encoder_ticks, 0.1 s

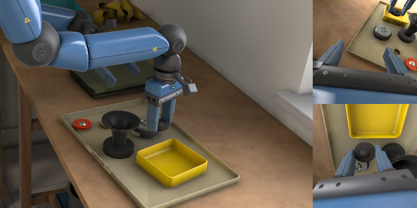R joints -2 15 78 0 -94 -113, 532 -201 86, 0 0 -100, -90 -43 0, 48. L joints 3 6 70 66 -63 87, 539 56 94, 39 -80 -46, -90 -44 0, 94. Torso joints 815. Base. Camera -31 -1185 736, 43 77 -47, 90 -43 11
2027,2224,2937,2048,984,758,48,2081,2115,2844,2803,1327,3039,94,815,0,0,2048

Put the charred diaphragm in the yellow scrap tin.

2078,2223,2940,2048,983,947,45,2080,2115,2844,2803,1327,3040,94,815,0,0,2048
